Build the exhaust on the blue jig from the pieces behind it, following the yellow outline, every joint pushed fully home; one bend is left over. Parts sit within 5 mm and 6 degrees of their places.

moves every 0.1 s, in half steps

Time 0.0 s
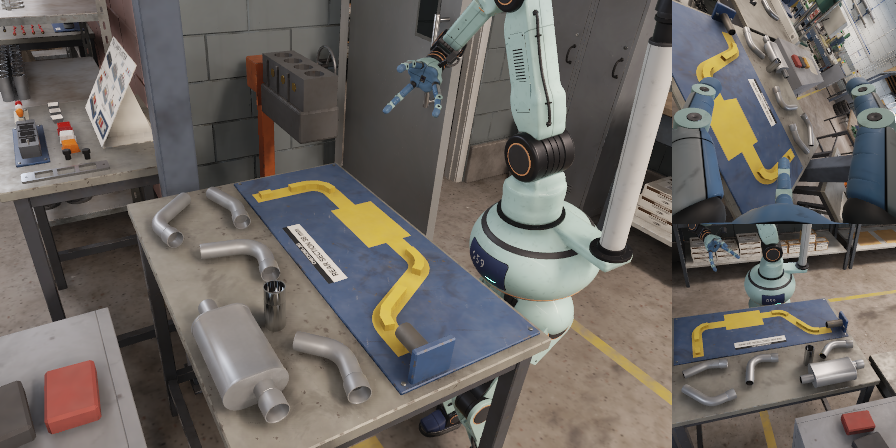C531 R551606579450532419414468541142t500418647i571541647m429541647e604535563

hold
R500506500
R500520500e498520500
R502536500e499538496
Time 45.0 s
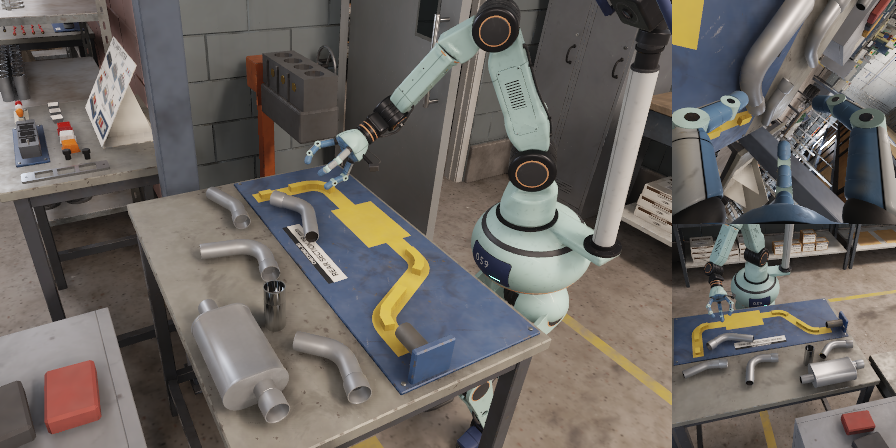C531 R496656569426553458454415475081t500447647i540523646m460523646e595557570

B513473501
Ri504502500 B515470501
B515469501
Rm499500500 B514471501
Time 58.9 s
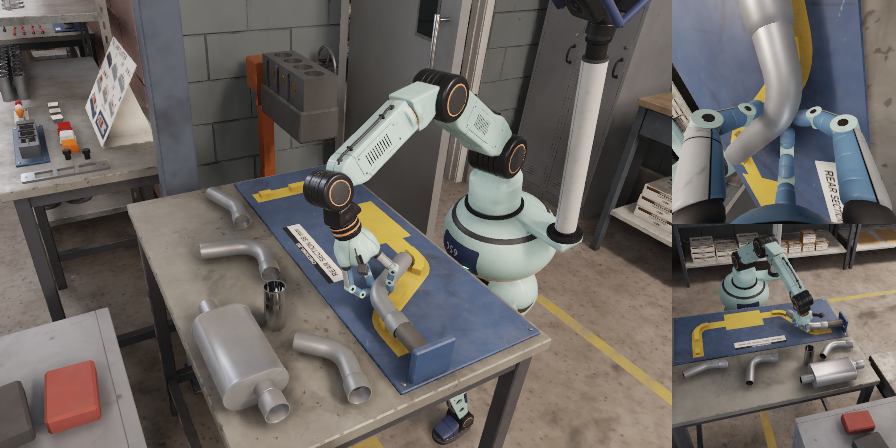C531 R529674472542591500415540535029t500467646i513512643m488512643e560588530

R505506493493500495500
R506506489495500495500
R503506490495500495500
R503504492494500497500
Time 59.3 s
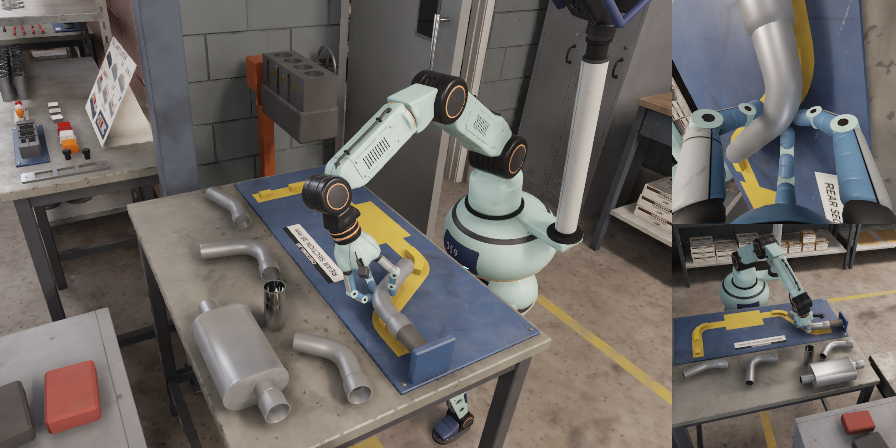C531 R530675470545589496417544533030t500467646i513512643m487512643e559588530

R505504495494500497500
R505502493496500497500
R505502491496500499500
R508502489
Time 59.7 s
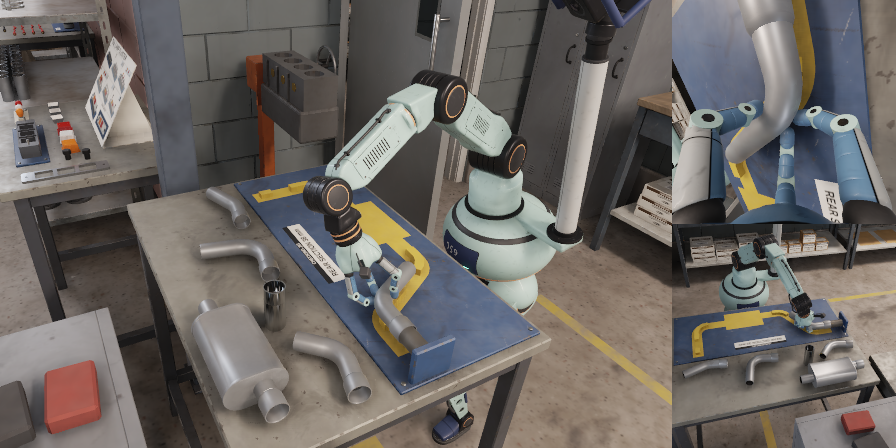C531 R532676468546589493417546531030t500467646i513512643m487512643e559588530

R507504491498500500500
R505504491498500500500
R505506491498500500500
R500498500500500500500
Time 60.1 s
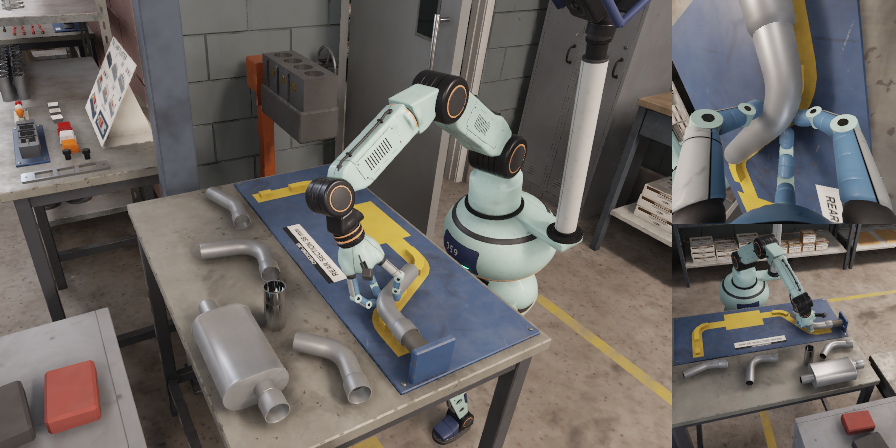C531 R533676467546588491417546531030t500467646i513512642m487512643e560588530

R497500504
hold
hold
R500502500
hold
R500498500
hold
Ri502477494m501475491
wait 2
R500500500t500521492i499489497m503488496
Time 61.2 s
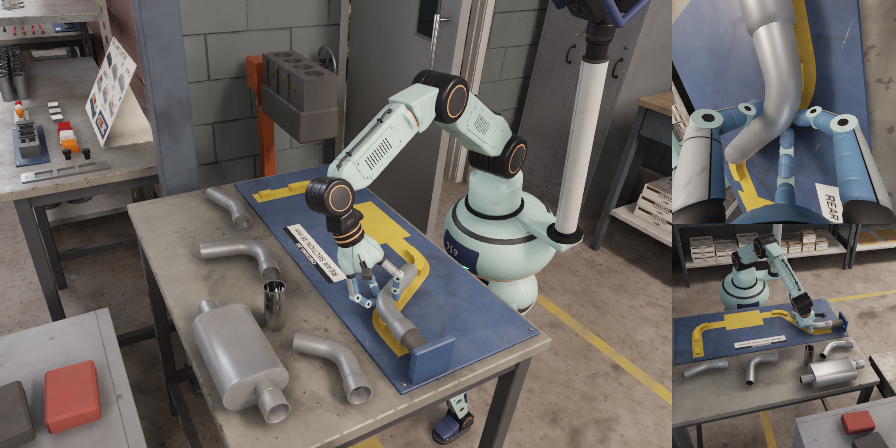C531 R532676467546589492417546531030t500467646i513512643m487512643e560588530

Rt500502500i500499500m500499500
Rt500498500i502501500m498501500
Rt500496500i504502500m496502500
Rt500493500i513505502m487506502
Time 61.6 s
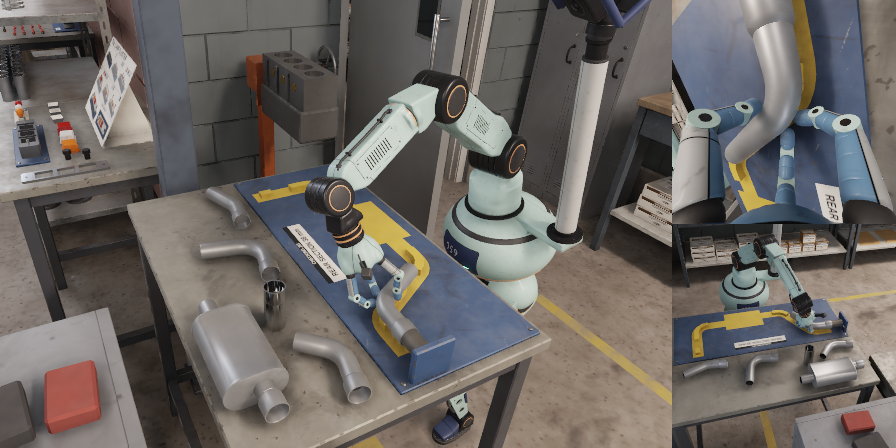C531 R532676467546589492417546531034t500463646i514514642m486513643e560588530

Rt500493500i519506503m483506503
Rt500497501i514504503
Rt500503501i508502502m492502502
Rm496500501
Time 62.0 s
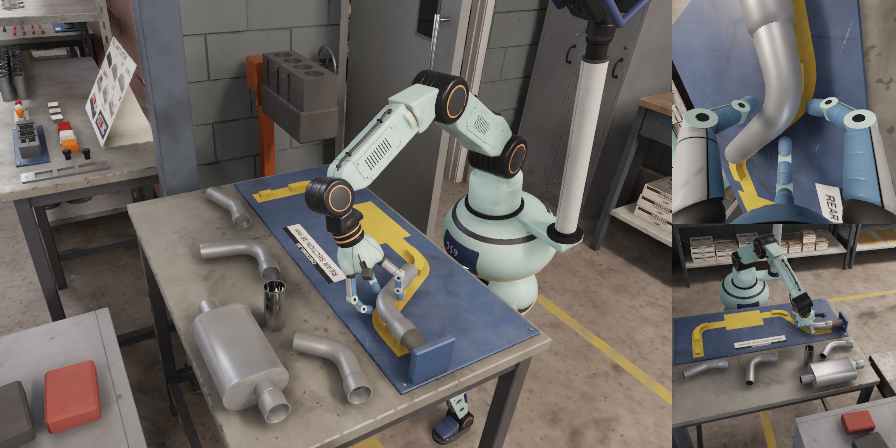C531 R532676467546588492417546531059t500459647i531519646m470519646e560588530

Rt500503500
Ri501500500
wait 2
R502508500493500495500t500505500i496498500m504498500
R506514499485498490500
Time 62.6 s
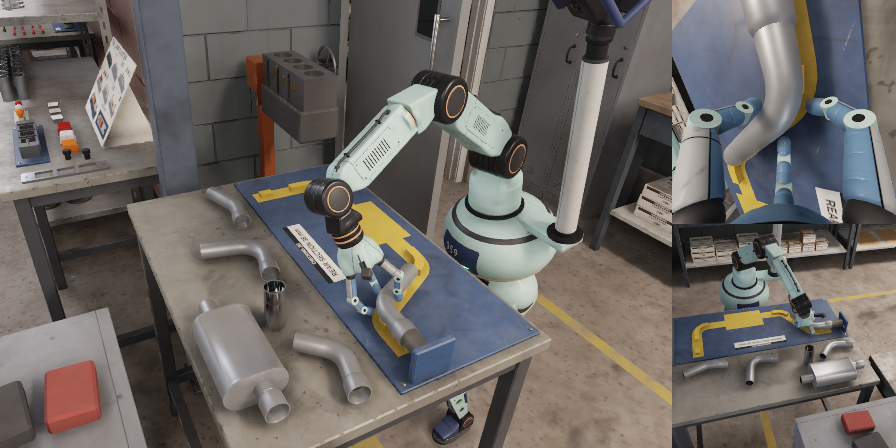C531 R533676467547588490418548530057t500463647i532518646m469518646e559588530

R506512501485498490500t500505500i496498500m504498500
R502506498489498492500t500500499i496498500m504498500
Ri496498500m504498500
R500500500i497498500m504498500
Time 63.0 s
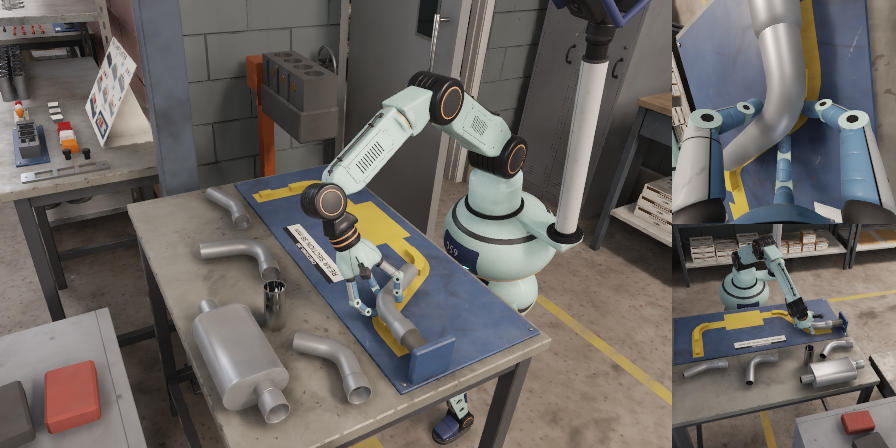C531 R533678466552584484420555525047t500464646i526515646m474515646e558589531

Rt500499500i497498500m504497500
Ri497498500m504497500
Ri497498500m504497500
Ri496498500m504498500
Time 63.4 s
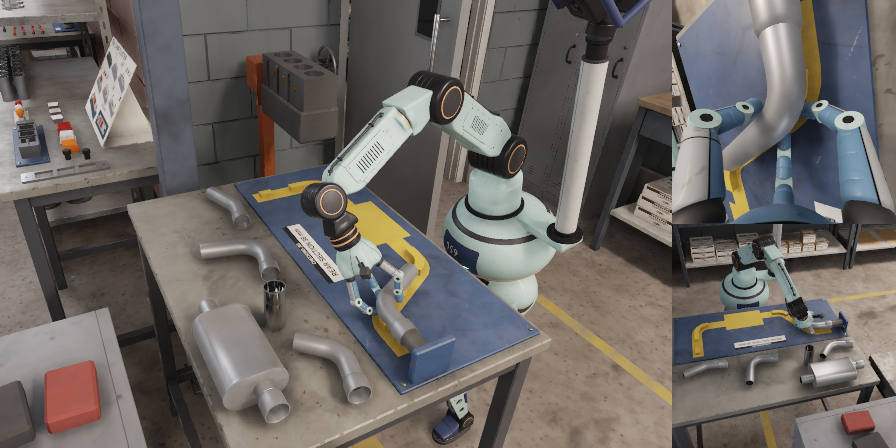C531 R534678467552584484420555525042t500464646i523514646m478512647e558589531

Ri496497500m499500500
R500500500t500508498i491494496m509494495
Rt500520494i479487488m523487487
Rt500529488i469481477m533481477
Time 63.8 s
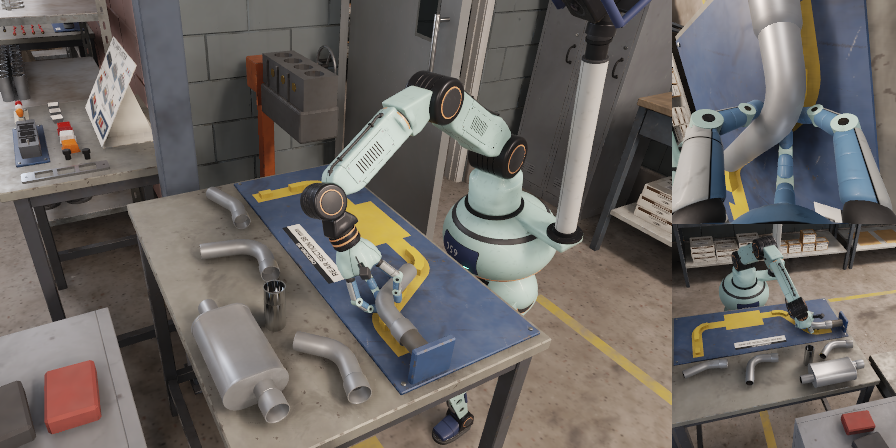C531 R533678467552584484420555525026t500469645i512511643m490511642e558589531

Rt500528488i474481480m526481480
Rt500526488i480483484m520482483
hold
hold
